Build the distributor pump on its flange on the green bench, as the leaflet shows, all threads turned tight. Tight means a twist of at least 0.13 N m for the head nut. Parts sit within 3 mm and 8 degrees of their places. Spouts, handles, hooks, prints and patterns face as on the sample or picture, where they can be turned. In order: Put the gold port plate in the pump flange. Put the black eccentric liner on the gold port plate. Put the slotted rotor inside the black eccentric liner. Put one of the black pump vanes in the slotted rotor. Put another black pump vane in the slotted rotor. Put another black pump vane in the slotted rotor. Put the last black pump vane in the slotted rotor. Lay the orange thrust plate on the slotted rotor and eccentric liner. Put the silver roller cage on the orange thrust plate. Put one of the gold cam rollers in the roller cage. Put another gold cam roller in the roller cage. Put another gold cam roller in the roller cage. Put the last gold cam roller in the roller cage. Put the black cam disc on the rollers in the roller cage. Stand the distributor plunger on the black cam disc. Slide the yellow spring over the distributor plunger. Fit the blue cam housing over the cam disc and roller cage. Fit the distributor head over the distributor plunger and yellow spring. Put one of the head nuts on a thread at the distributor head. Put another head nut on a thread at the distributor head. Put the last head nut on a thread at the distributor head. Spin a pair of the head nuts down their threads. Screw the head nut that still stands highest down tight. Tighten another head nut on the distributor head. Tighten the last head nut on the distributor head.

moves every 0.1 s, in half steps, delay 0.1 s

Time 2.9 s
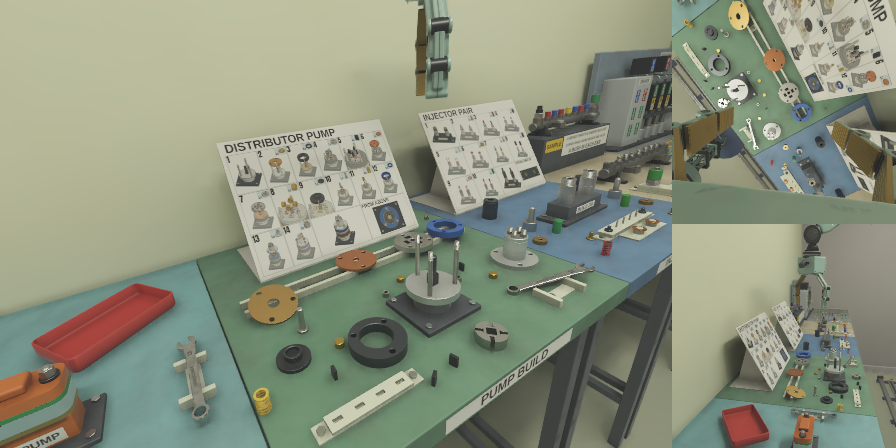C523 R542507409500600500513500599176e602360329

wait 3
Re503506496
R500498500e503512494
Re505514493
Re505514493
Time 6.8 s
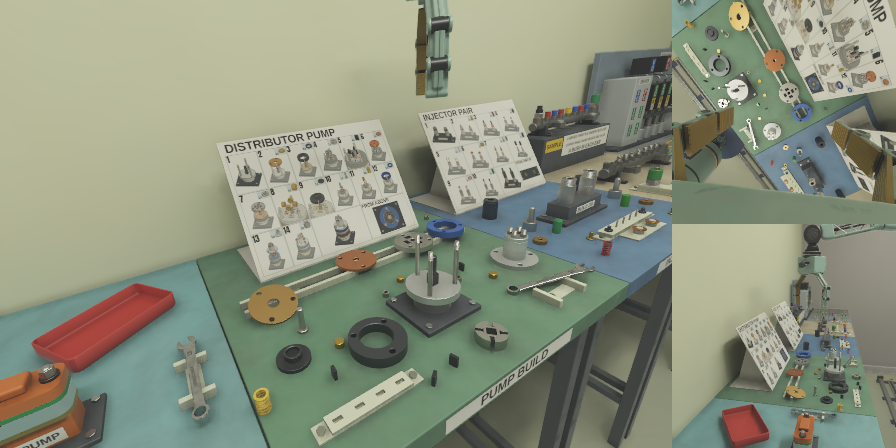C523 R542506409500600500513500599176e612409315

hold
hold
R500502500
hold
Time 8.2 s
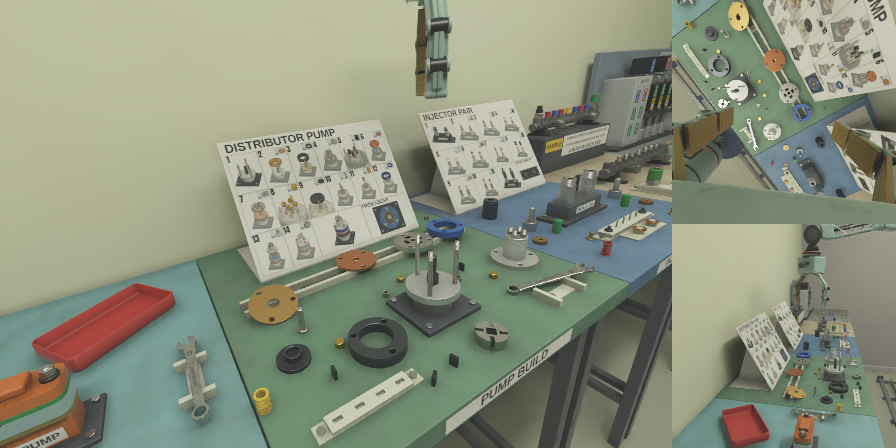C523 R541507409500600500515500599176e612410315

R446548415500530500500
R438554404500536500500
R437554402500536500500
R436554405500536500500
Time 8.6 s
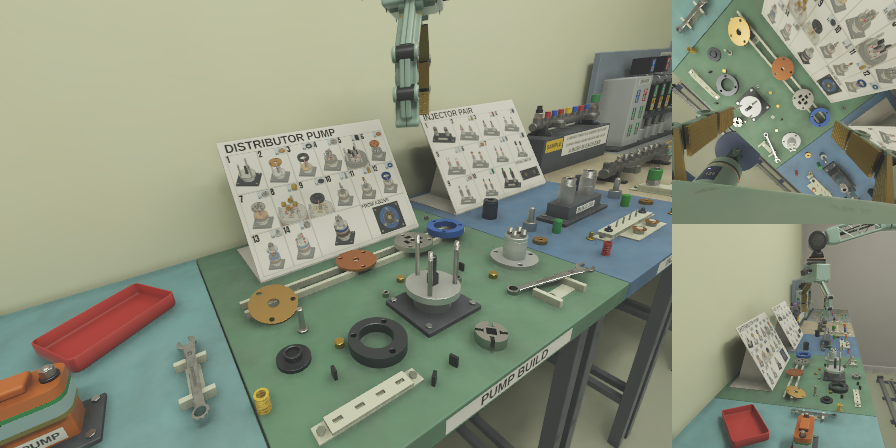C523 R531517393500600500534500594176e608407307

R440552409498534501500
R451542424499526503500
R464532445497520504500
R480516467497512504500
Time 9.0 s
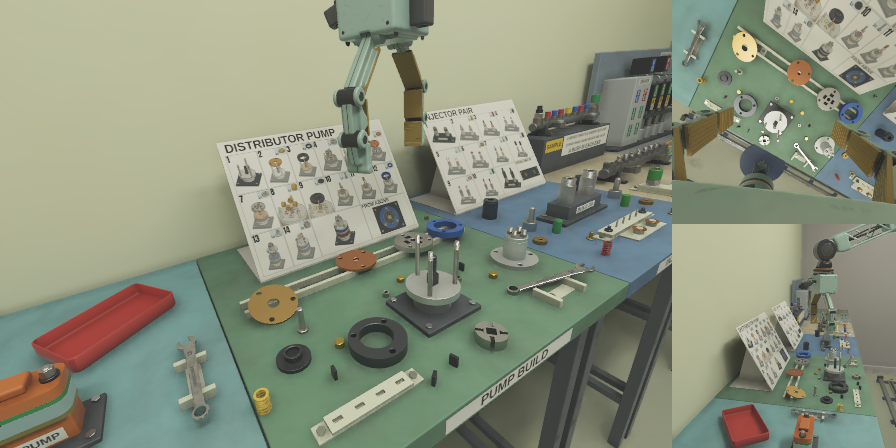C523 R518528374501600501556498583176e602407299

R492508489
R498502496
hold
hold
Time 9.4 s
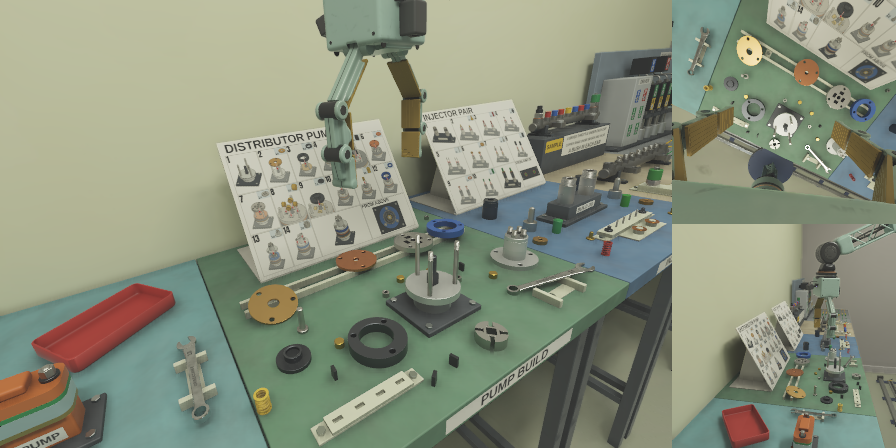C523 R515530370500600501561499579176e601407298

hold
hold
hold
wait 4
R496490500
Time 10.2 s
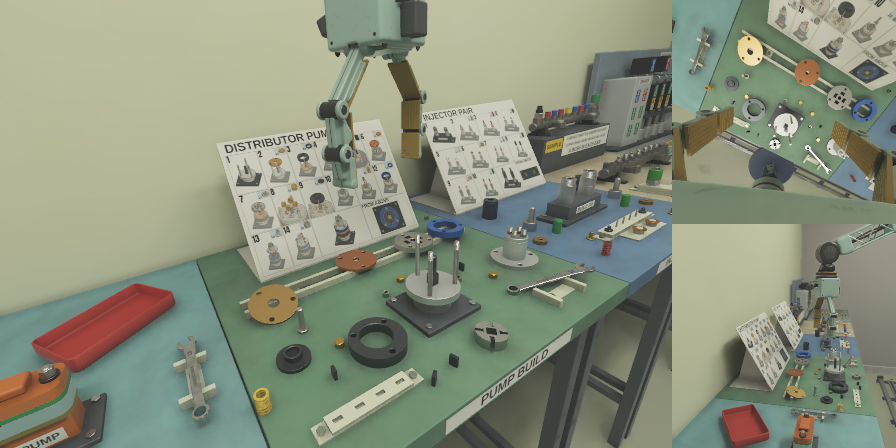C523 R515530370500600500561500580176e601407298

R484484500502496499500
R457500496507490501500
R427530491513484502460
R407554491515478503460
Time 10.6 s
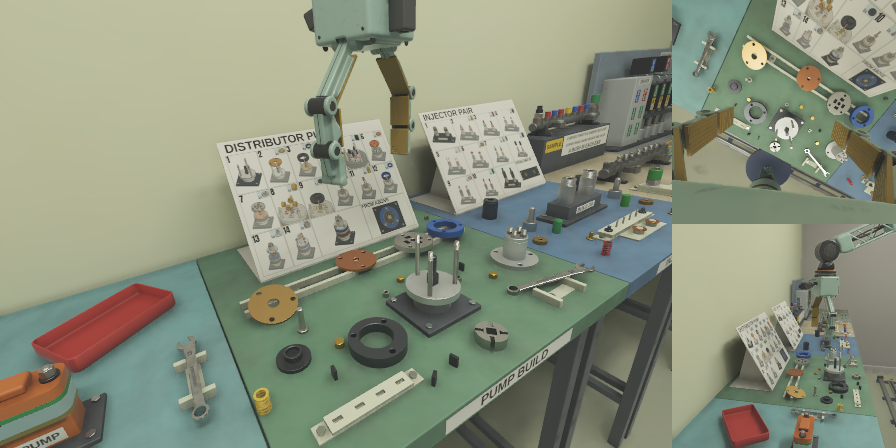C523 R509529369499600503557498582176e599407297

R395566490518474504460
R392572489520474508500
R394576488519476510460
R404576490517478511460
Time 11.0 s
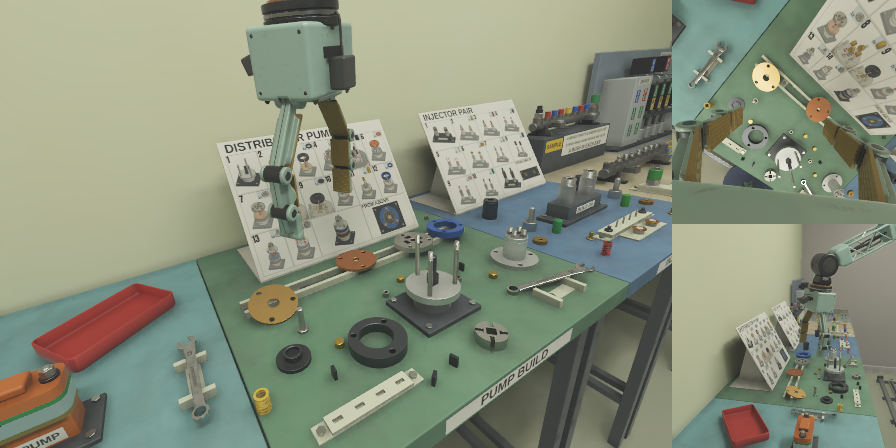C523 R488543367497599514542489590143e585415296

R409580492516478512467
R426576492513482511500
R444570493510486510500
R461570496506490508500
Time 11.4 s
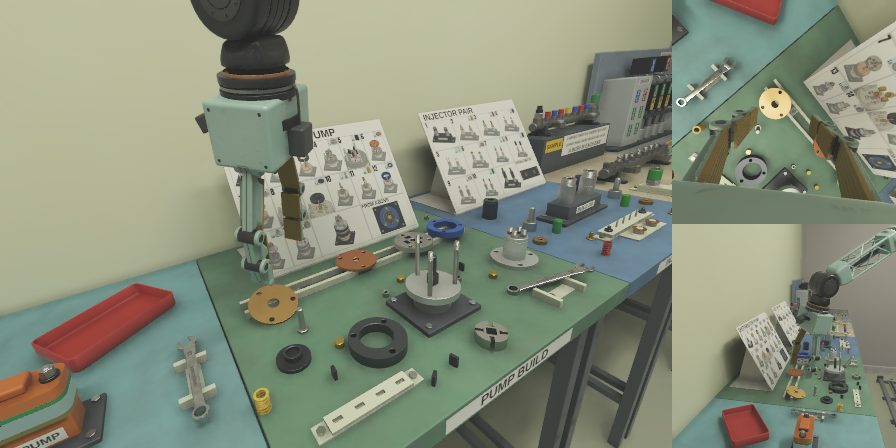C523 R470559366490597522529482594103e572424295

R474566498504492507500
R488550499
R497528499
R500510500
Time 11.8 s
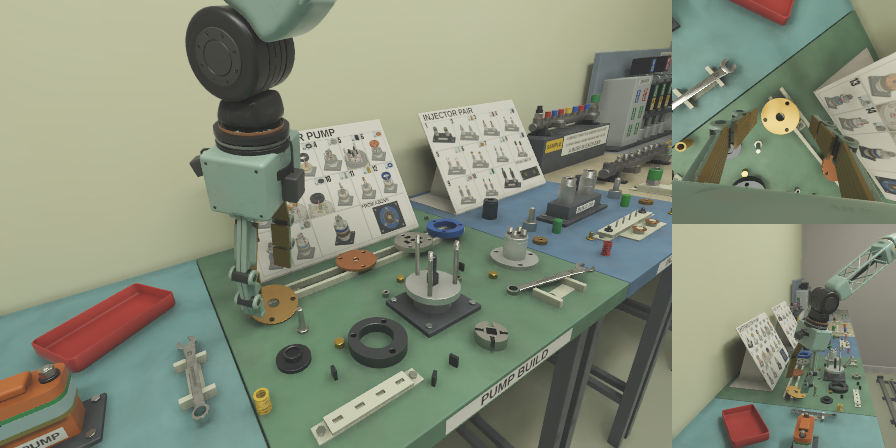C523 R466571365486596524526480595103e567429297

hold
hold
hold
hold
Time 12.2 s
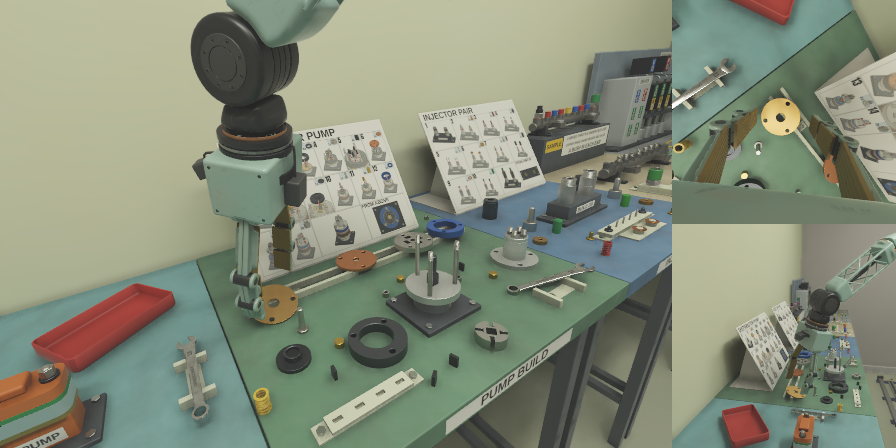C523 R466572365485596524526480595103e567429297

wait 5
R502516499501500502500
R502532499
R502540499501502502500
R500532500501502502476
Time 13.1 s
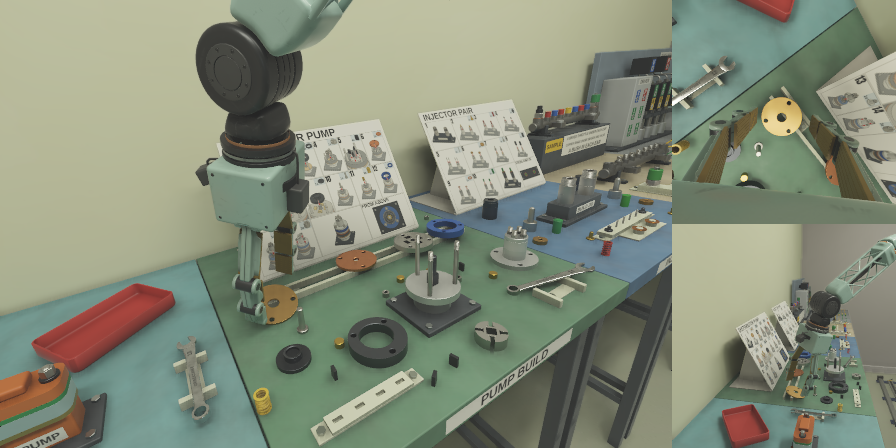C523 R466575365485596524526480595103e566430297

R500518500
hold
hold
hold
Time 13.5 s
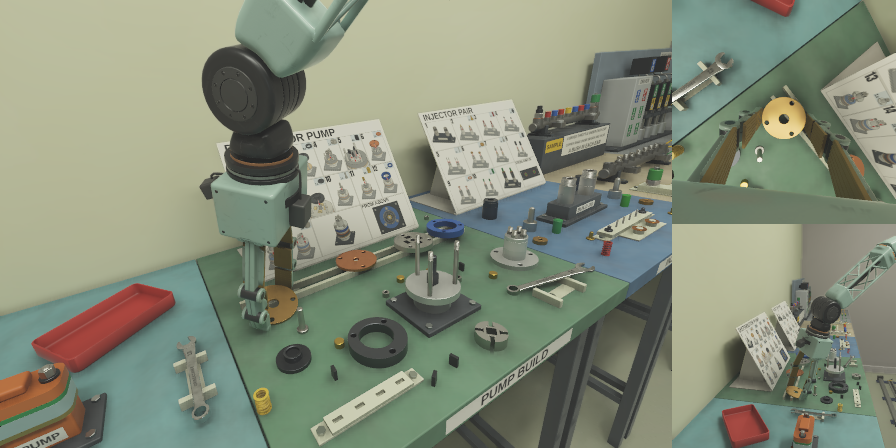C523 R466579365484596524527481594085e565431298

hold
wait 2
R503482501
R510458502
R536428499498506496500
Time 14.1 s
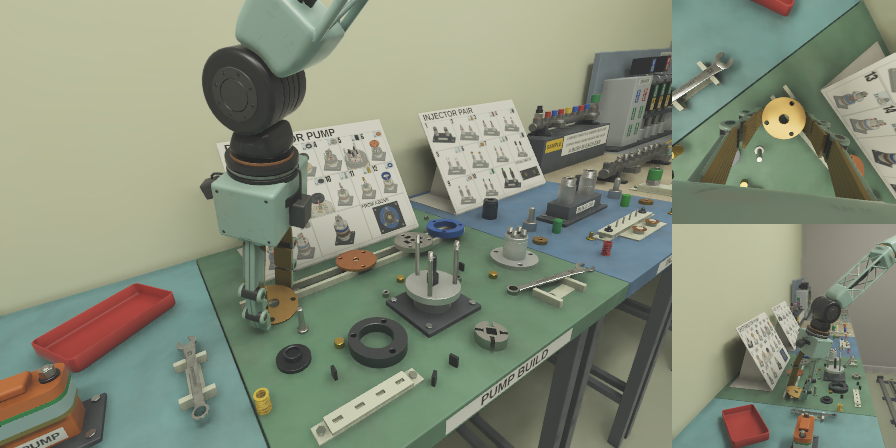C523 R466578365484596524527480594084e565431297

R564416497493514495500
R593418496488518495500
R609426496487522493500
R622438496484524491500
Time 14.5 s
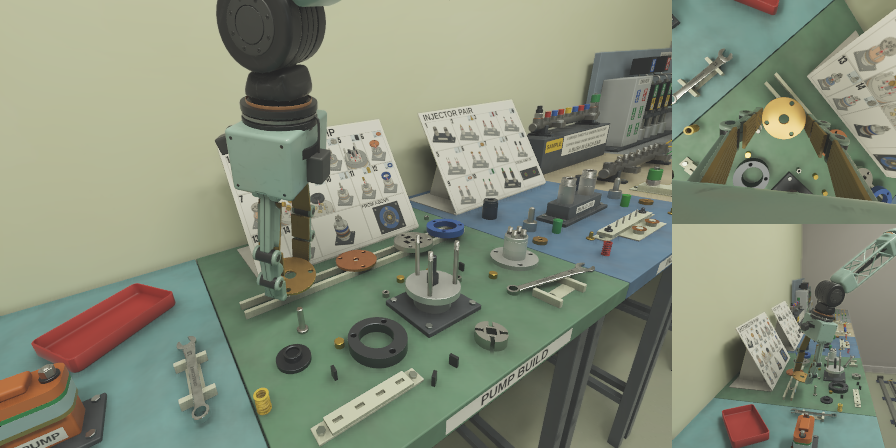C523 R478563365488597522534483592084e576421295

R628444493483526489500
R630450494481526490500
R629454495482526492500
R622464496482524492500
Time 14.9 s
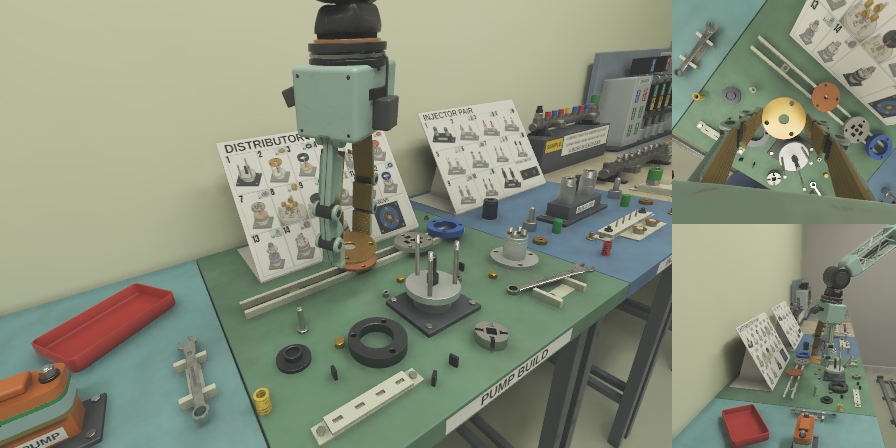C523 R504551363494599513550491586084e593409294

R615476495484524491500
R596494497486520491500
R572510495490514494500
R541520496493508495500
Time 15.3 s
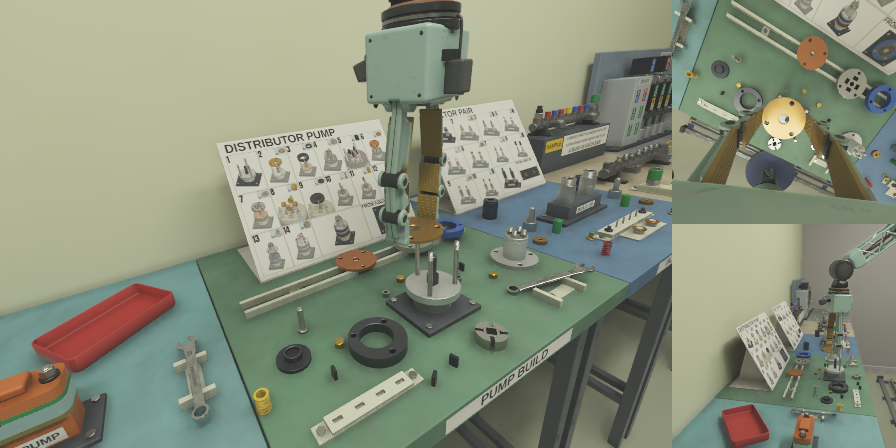C523 R527546362498600503563499578084e606402294

R517520498
R503512501
hold
hold
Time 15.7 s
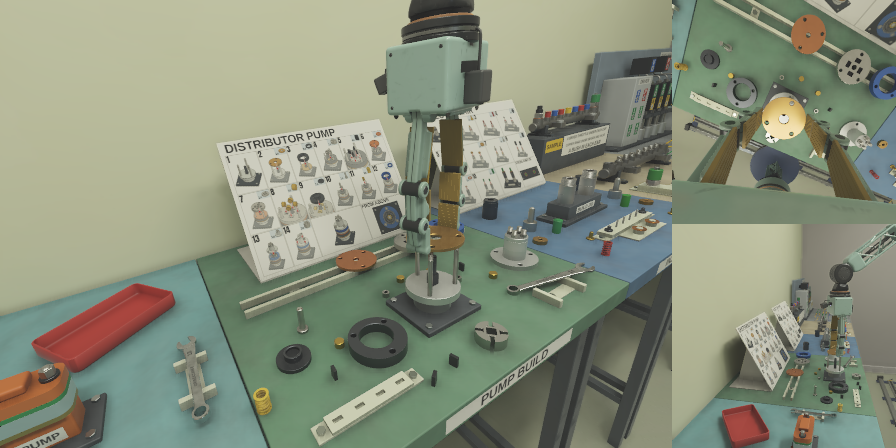C523 R533550362500600500566500575084e607403296

hold
R500508500
R500518500501498502500
R500538500
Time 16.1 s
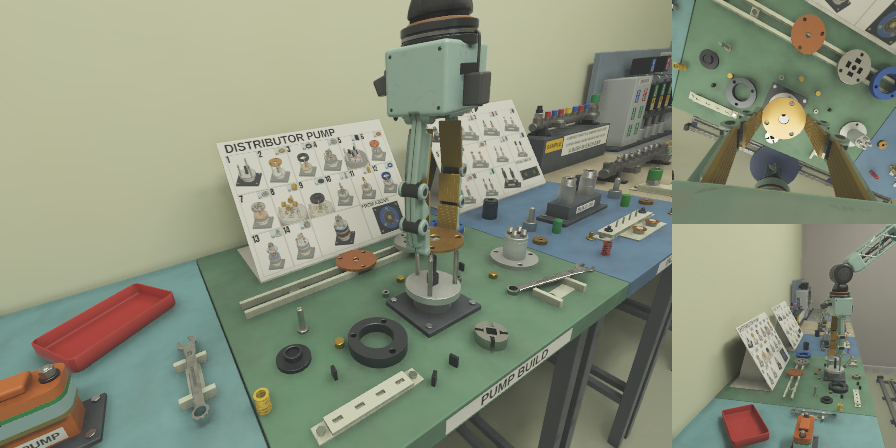C523 R533551362500600500566500575084e607403296

R502552499
R500566500
R500568500
R500552500
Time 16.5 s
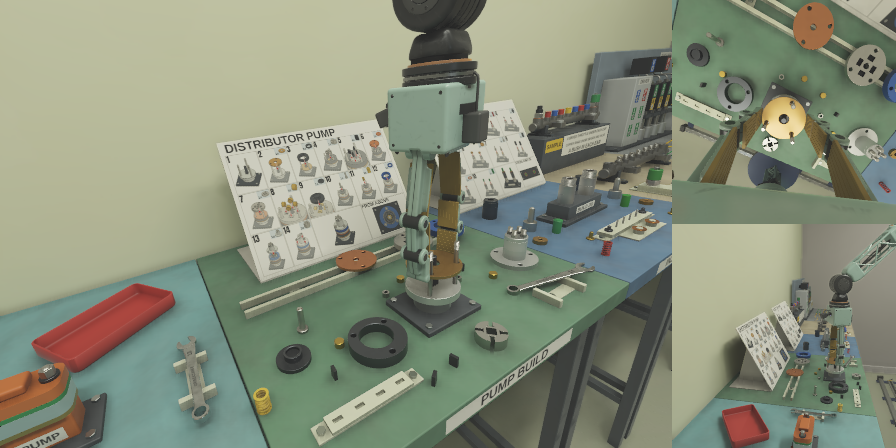C523 R533563362500600500565500576084e603406299

R500534500500500500514
R502516499
R500504500
hold
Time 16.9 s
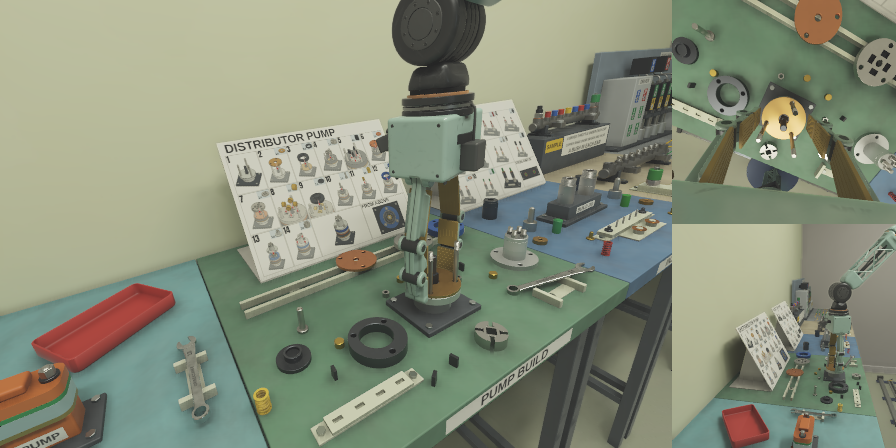C523 R533570362500600500565500576098e600409302

hold
hold
hold
R500482500
R497460499
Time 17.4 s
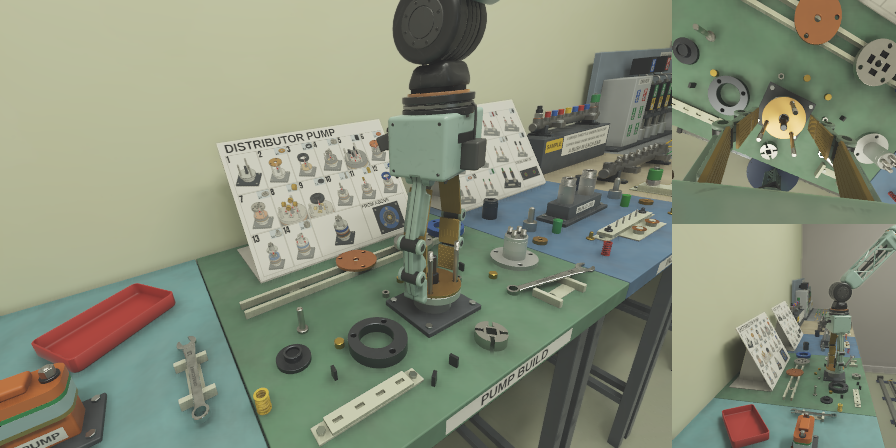C523 R533570362500600500565500576099e600409302

R492430493500498500500
R484416486500494500500
R470414473499490498500
R453430459499484498504
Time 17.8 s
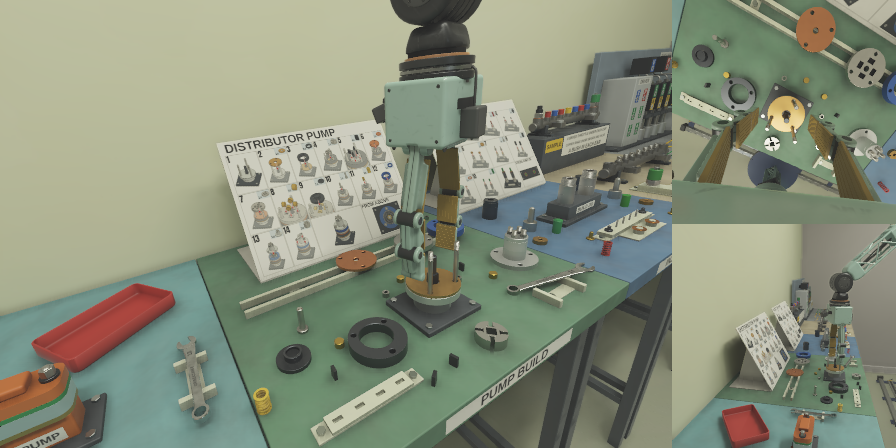C523 R531557361499600500564500577099e604404297

R431462444499478498500
R423490432500474500500
R427528439500476500500
R442552451498480501500
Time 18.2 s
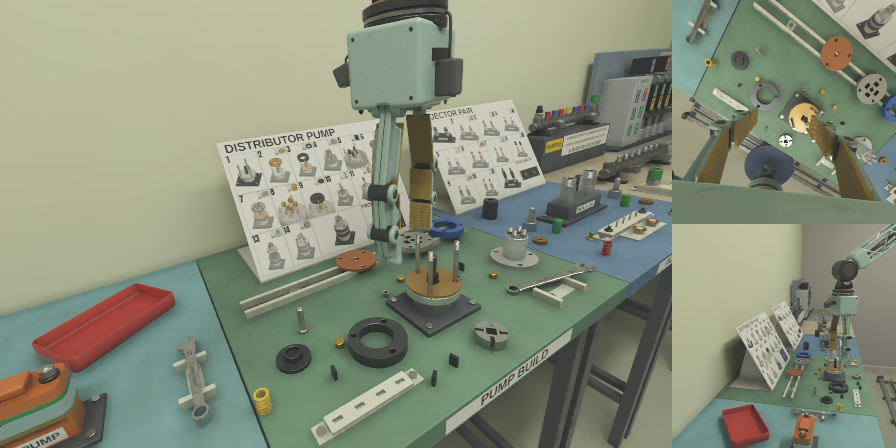C523 R518547350500600501552499586102e601403290

R460568467498486501500
R475574479498492501500
R487574489497496504500
R494570497497498504500
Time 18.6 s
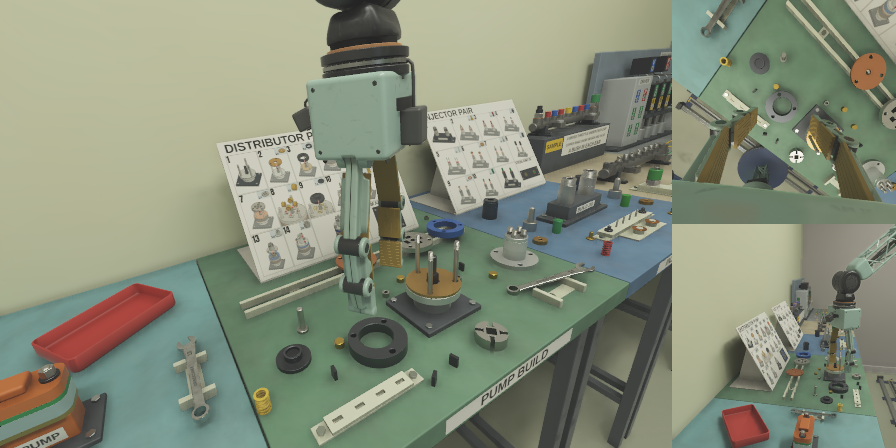C523 R509559342501600501542499591103e591409290

R500548500499498503500
R500526500
R502510499
hold
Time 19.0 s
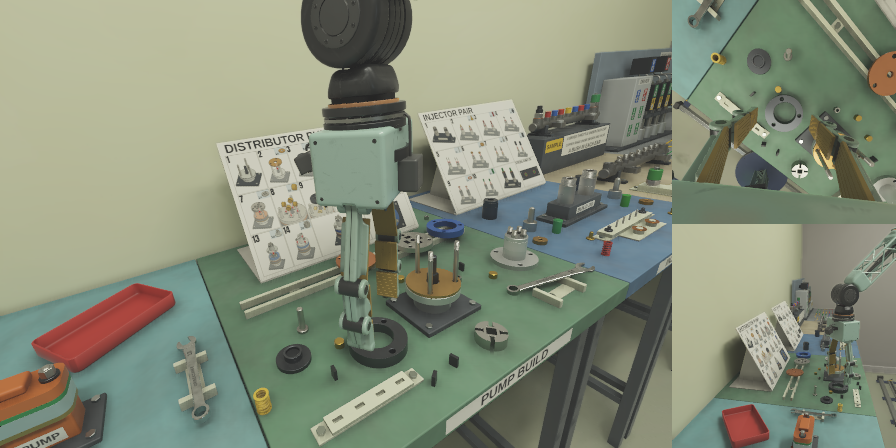C523 R508570342500600500541500591103e586413292

hold
hold
R498512501
R498524501500502500500
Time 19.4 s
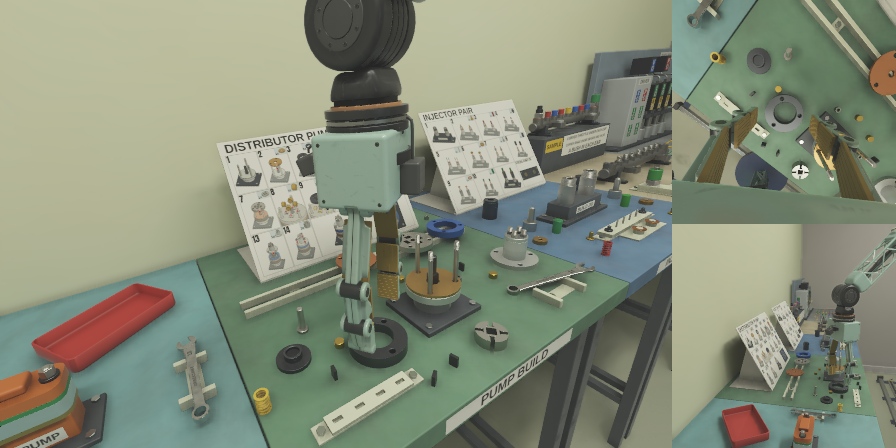C523 R508571342500600500541500591103e586412292

R498538501
R500540500
R500534500
R500522500500500500476
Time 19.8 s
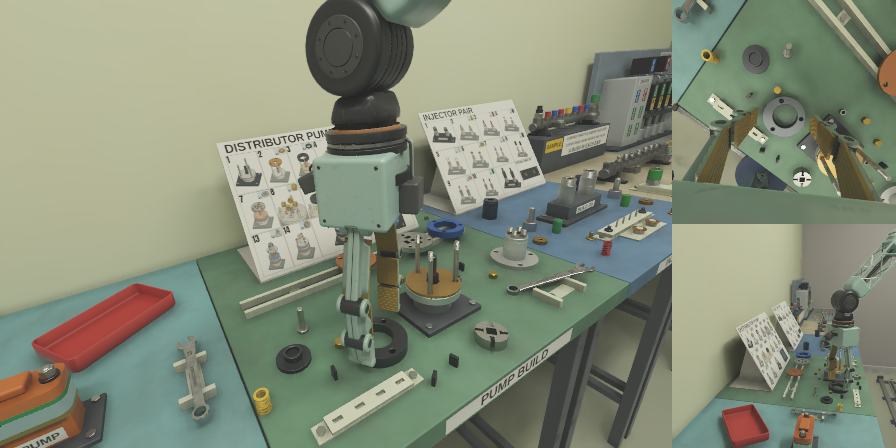C523 R508578342500600500542500591103e583415294

R502510499
hold
R500500500
hold
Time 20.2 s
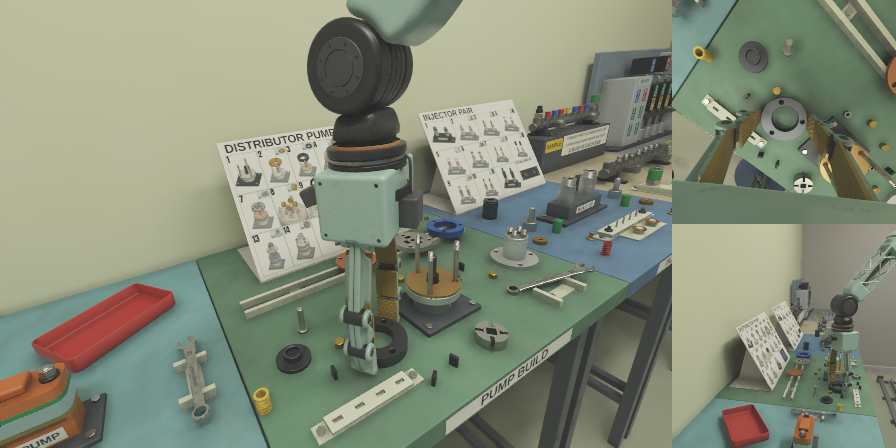C523 R508580342500600500542500591085e582417295

hold
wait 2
R500480500
R500454500500502500500
R504416503500514500500
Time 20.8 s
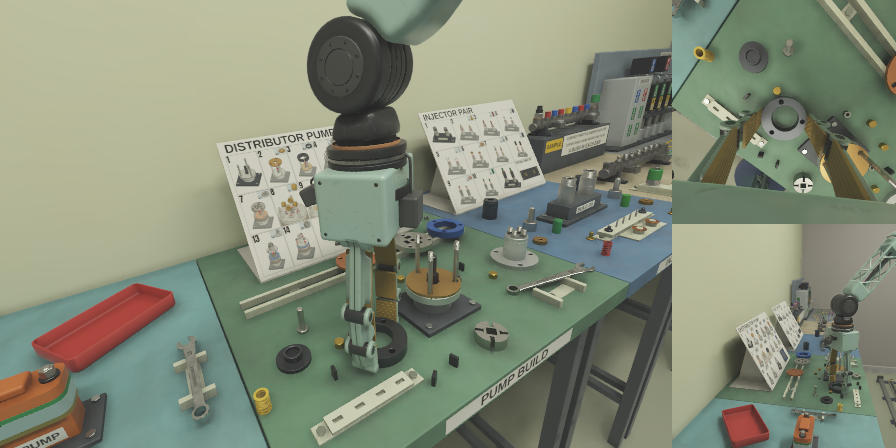C523 R508580342500600500542500591084e582416295

R506392508501528502500
R516386512500554500500
R521396518500576500500
R522424520500586500500
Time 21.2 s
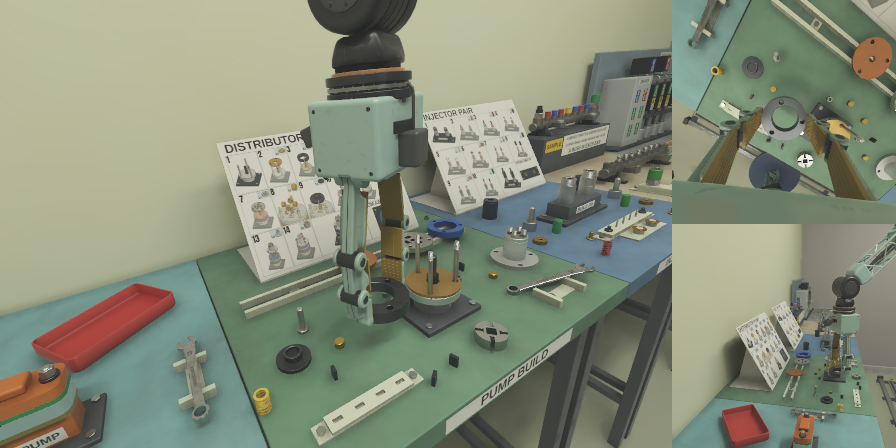C523 R510560343500600501560500580084e592408290

R524446519499588498500
R523464522500588500500
R523472522500586500500
R524480519500586500500
